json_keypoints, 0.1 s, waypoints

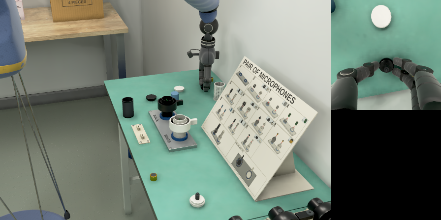R 892 12 822, -1 0 -100, 37 93 0, 34, tips 0 -28 176, 15 28 178, -15 28 178. Base. Camera 138 -1417 1576, 32 82 -48, 93 -37 0
{"arm": {"points": [893.4, 11.4, 942.3, 882.4, -13.1, 822.4, 902.5, 36.5, 822.3], "thumb": [0.0, -28.4, 176.1], "index": [15.2, 27.6, 177.8], "middle": [-15.2, 27.5, 177.5]}, "base": [0.0, 0.0, 0.000]}

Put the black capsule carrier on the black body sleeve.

{"arm": {"points": [880.4, 5.5, 961.9, 872.6, -11.7, 841.8, 886.7, 24.1, 841.9], "thumb": [0.0, -21.0, 174.0], "index": [15.2, 22.0, 176.0], "middle": [-15.2, 22.1, 176.0]}}
